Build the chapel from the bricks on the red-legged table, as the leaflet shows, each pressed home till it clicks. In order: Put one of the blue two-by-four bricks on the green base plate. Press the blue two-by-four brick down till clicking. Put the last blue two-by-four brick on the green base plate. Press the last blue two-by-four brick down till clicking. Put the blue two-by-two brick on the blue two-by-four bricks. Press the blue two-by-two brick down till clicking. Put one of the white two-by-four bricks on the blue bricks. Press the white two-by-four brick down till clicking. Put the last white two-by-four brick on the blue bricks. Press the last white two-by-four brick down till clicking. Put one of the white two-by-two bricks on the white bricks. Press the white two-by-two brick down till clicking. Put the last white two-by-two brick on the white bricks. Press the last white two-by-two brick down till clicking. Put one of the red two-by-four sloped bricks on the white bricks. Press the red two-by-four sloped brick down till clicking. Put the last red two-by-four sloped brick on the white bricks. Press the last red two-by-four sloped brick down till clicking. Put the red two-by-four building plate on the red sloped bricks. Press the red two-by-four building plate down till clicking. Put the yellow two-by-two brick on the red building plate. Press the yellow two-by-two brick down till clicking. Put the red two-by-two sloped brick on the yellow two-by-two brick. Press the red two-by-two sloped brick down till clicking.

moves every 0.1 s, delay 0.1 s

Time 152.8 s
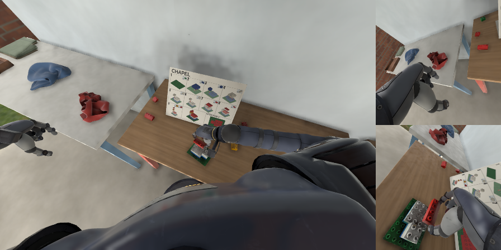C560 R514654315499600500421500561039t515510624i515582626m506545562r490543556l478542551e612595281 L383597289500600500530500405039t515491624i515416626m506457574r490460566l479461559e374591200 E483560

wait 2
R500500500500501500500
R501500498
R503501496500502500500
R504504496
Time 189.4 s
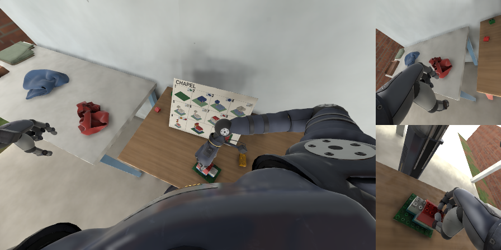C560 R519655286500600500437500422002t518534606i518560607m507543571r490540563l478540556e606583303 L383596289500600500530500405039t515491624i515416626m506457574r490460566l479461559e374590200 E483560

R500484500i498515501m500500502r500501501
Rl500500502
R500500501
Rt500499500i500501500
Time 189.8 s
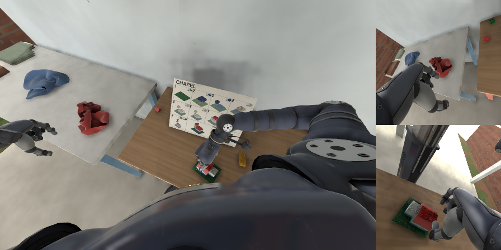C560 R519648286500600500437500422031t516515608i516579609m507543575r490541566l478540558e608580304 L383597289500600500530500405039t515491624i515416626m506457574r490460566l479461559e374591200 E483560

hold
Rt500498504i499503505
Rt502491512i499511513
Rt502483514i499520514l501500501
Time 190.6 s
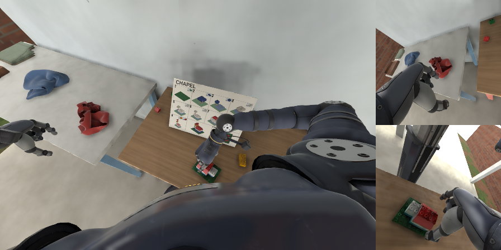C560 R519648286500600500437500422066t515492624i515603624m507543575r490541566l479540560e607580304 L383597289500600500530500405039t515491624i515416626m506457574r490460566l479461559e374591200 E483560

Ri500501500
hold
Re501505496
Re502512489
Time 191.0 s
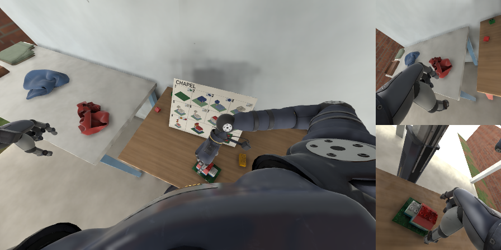C560 R519648286500600500437500422071t515488623i515605624m507543575r490541566l479540560e607580304 L383597289500600500530500405039t515491624i515416626m506457574r490460566l479461559e374591200 E483560

Re502516485
Re501517485
Re501518484
Re500518483
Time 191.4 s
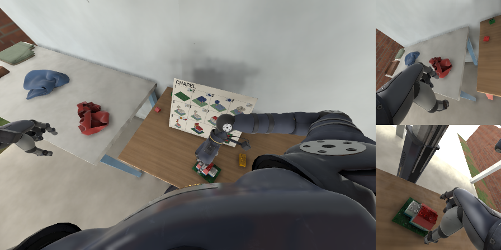C560 R519648286500600500437500422071t515488623i515604624m507543575r490541566l479540560e608586299 L383597289500600500530500405039t515491624i515416626m506457574r490460566l479461559e374591200 E483560

Re498518482
Re497519482
Re496520481
Re495519481
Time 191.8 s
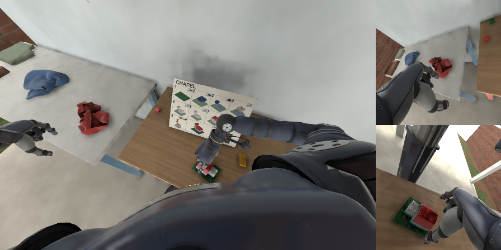C560 R519648286500600500437499422071t515488623i515604624m507543575r490541566l479540560e607597289 L383597289500600500530500405039t515491624i515416626m506457574r490460566l479461559e374591200 E483560

hold
hold
hold
hold
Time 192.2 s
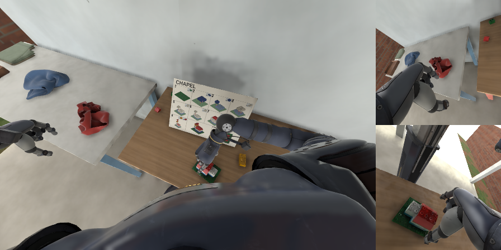C560 R519648286500600500437500422071t515488623i515604624m507543575r490541566l479540560e607599286 L383597289500600500530500405039t515491624i515416626m506457574r490460566l479461559e374591200 E483560

hold
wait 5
R512498505502500501500t500514501i500492501
R525497510503500503500t500518501i500488501
R538496515503499504500t500516501i500488500
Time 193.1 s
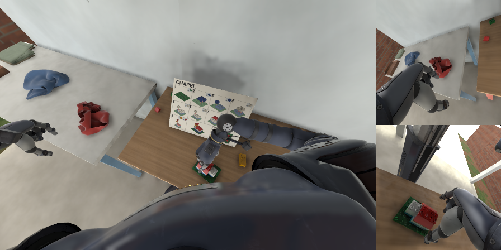C560 R521647287499600501437500422066t515491623i515602625m507543575r490541566l479540560e609597285 L383597289500600500530500405039t515491624i515416626m506457574r490460566l479461559e375591200 E483560

R547495519504498505500t500513500
R550495522504498505500t500506500i500491499
R550495524503499505500t500505500i500494500
R549495525503499504500i500494500
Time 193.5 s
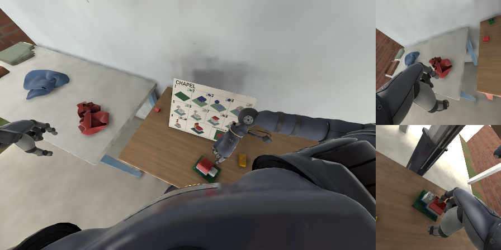C560 R542645296491599507439500421039t515510624i515586625m507543575r490541566l479540560e625567282 L383597289500600500530500405039t515491624i515416626m506457574r490460566l479461559e374591200 E483560

R548496526503500504500t500503500m500500499
R547497528503501504500t500508500i500492500m500500498r500500498l500500498
R546497530504502503500t500502500i500496500m499500500r499500500l500499500
R545497530503504503500t500498500i500500501
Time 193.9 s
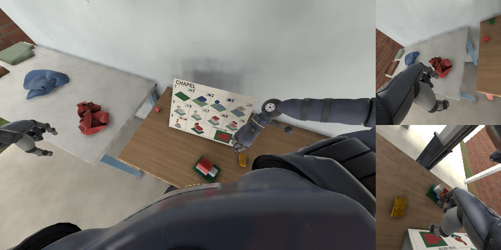C560 R563643309485598512438500421030t515516624i515579625m507543573r490541565l479540559e627545283 L383597289500600500530500405039t515491624i515416626m506457574r490460566l479461559e374591200 E483560

R545498530502506503500t500496500i500503500m500500501r500500501
R544499532503508503500
R542501534503510503500
R538502537504511503500
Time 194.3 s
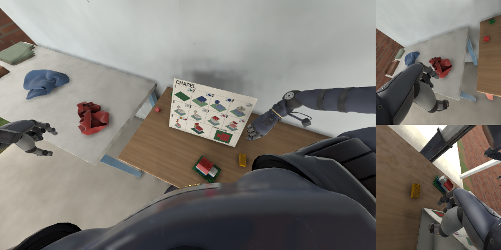C560 R580642321482597516431500427034t515513624i515581625m506543574r490540566l479539560e627540283 L383597289500600500530500405039t515491624i515416626m506457574r490460566l479461559e374591200 E483560

R534503540505511503500
R526504544507513504500
R515506547508514506500
R501507548510515506500
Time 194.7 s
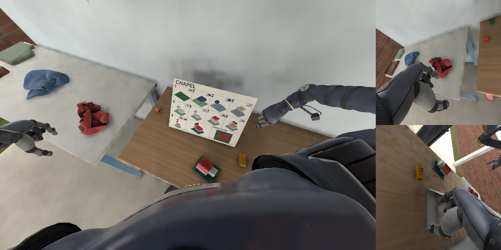C560 R596643342480594529418500443035t515512624i515581625m506543574r490540566l479539560e627553283 L383597289500600500530500405039t515491624i515416626m506457574r490460566l479461559e374591200 E483560

R488508547510515505500
R475509544510513504500
R468508538510511503500
R477504522507507502500
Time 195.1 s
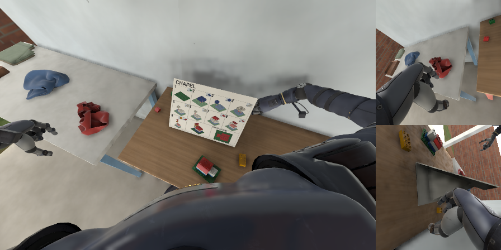C560 R591647360480588544409500459035t515512624i515581625m506543574r490540566l479539560e625565284 L383597289500600500530500405039t515491624i515416626m506457574r490460566l479461559e374591200 E483560

R491501507
R498500500
hold
hold
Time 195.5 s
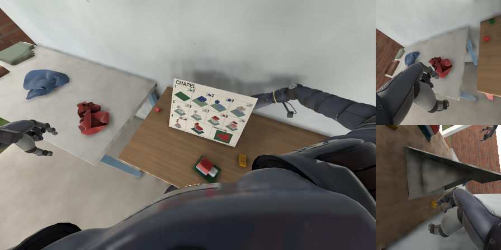C560 R585648366481584550406500465035t515512624i515581625m506543574r490540566l479539560e624569285 L383597289500600500530500405039t515491624i515416626m506457574r490460566l479461559e374591200 E483560

hold
R490503507502500501500
R480506513504500501500
R471508518505498502500
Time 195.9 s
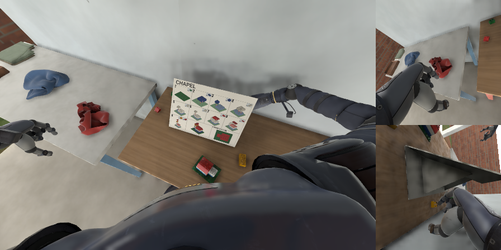C560 R582648368480583552407500465035t515512624i515581625m506543574r490540566l479539560e622573286 L383597289500600500530500405039t515491624i515416626m506457574r490460566l479461559e374591200 E483560

R465510521507496503500
R462513521508494503500
R462515519508493503500
R462518516508492504500
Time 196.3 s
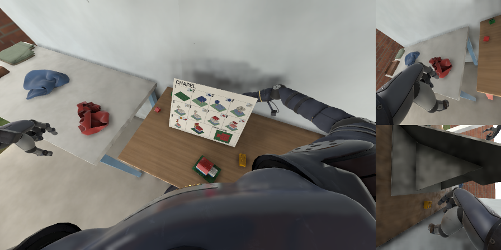C560 R569652376474578558409500459035t515512624i515581625m506543574r490540566l479539560e616583290 L383597289500600500530500405039t515491624i515416626m506457574r490460566l479461559e374591200 E483560

R465521514508491504500
R473519510507493503500
R482514506504495502500
R491507503
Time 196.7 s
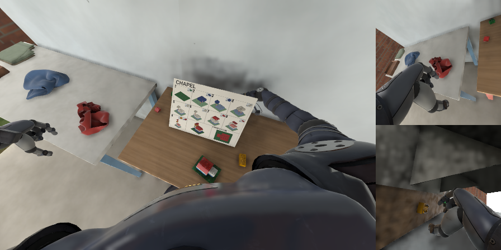C560 R553661382462569562415500448035t515512624i515581625m506543574r490540566l479539560e602596297 L383597289500600500530500405039t515491624i515416626m506457574r490460566l479461559e374591200 E483560

R497502501501500501500
hold
R501500499500500500500
R500501500
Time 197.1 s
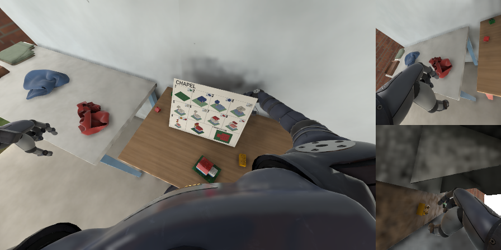C560 R552662383461567563415500447035t515512624i515581625m506543574r490540566l479539560e601597297 L383597289500600500530500405039t515491624i515416626m506457574r490460566l479461559e374591200 E483560

R500508500499500499500
R499515500e493503506
R499518500499499499500
R500518500
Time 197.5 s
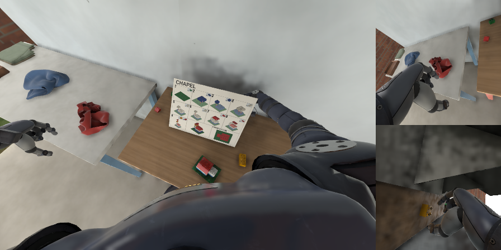C560 R551666383461568562415500447035t515512624i515581625m506543574r490540566l479539560e599598299 L383597289500600500530500405039t515491624i515416626m506457574r490460566l479461559e374591200 E483560

R500514500
R500507500
R500503500
hold
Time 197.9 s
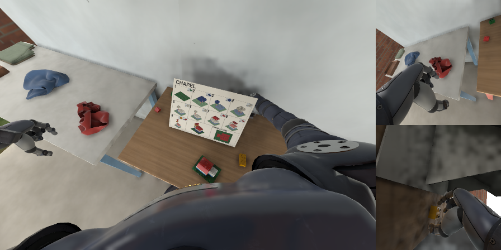C560 R551672383461569561416500446035t515512624i515581625m506543574r490540566l479539560e595600300 L383597289500600500530500405039t515491624i515416626m506457574r490460566l479461559e374591200 E483560

hold
Rt500505500i500496500
Rt500513500i500488500
Ri500488500
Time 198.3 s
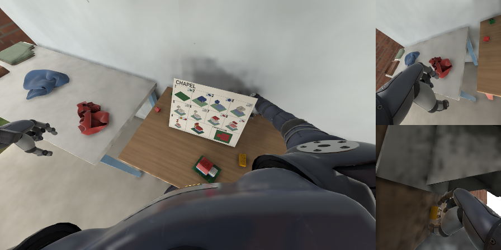C560 R551672383461569561416500446028t515517624i515576625m506543574r490540566l479539560e595600300 L383597289500600500530500405039t515491624i515416626m506457574r490460566l479461559e374591200 E483560

Rt500511500i500488500
Rt500502500i500497500
Rt500507498i501491498m500500497r500500498l500501498
Rt501514496i502485495r500500497l501500497
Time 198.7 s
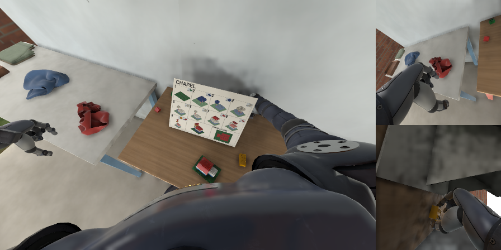C560 R551672383461569561416500446018t515524625i515570626m506543574r490540566l479539560e595600300 L383597289500600500530500405039t515491624i515416626m506457574r490460566l479461559e374591200 E483560

Rt501515496m500500497l501500497
Rt501517496i502484496m500500497r500500497l501500497
Rm500500497r500500497
Rm500500497l500500498
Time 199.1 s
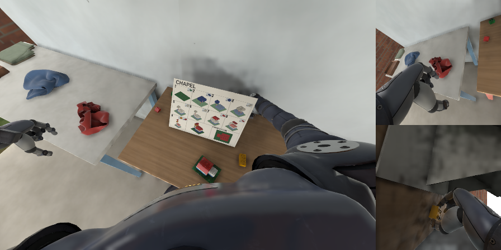C560 R551672383461569561416500446015t515525624i515568625m507543570r490540562l479539556e595600300 L383597289500600500530500405039t515491624i515416626m506457574r490460566l479461559e374591200 E483560

Rm500500497r500500497l500500498
hold
R500499500i503483495m500500497r500501497l500501498
R500494500
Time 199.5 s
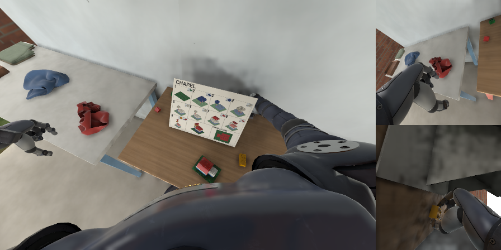C560 R551672383461569561416500446015t515526624i515568625m507543566r491540559l479539553e595600300 L383597289500600500530500405039t515491624i515416626m506457574r490460566l479461559e374591200 E483560

R501487500500501500500
R505480499497504499500m500501498r499501498l500501499
R511474496494507497500
R521468491492511496500
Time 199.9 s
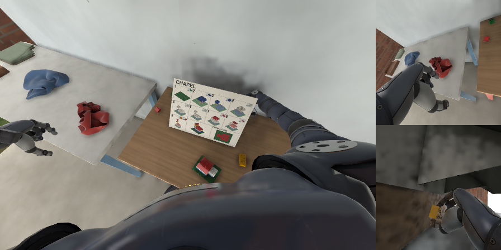C560 R553665383465571561413500450015t515526624i516568625m507544564r490541557l479541552e599597299 L383597289500600500530500405039t515491624i515416626m506457574r490460566l479461559e374591200 E483560

R529465487490513496500
R537469483490512496500m500501499r500502499l500501499e535460485
R541476480490510496500
R543483476490506497500
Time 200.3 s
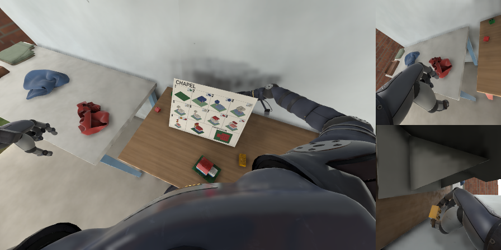C560 R570651375482583553405501468016t515526624i516568625m507545562r490543556l478542551e617579290 L383597289500600500530500405039t515491624i515416626m506457574r490460566l479461559e374591200 E483560

R543488473491502497500
R543493470491498497500
R542496467492495498500
R539498464492492498500
